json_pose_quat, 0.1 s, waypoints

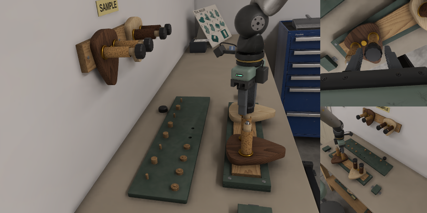R 400 71 153, 0 0 -100, -41 -91 0, 47. Base. Camera 430 763 482, 27 -87 -42, -96 -26 -9
{"arm": {"position": [0.400, 0.071, 0.153], "rotation": [0.000, -0.978, 0.209, 0.000], "gripper": 0.047}, "base": [0.000, 0.000, 0.000]}

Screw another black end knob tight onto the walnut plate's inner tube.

{"arm": {"position": [0.400, 0.071, 0.154], "rotation": [0.000, -0.999, -0.038, 0.000]}}
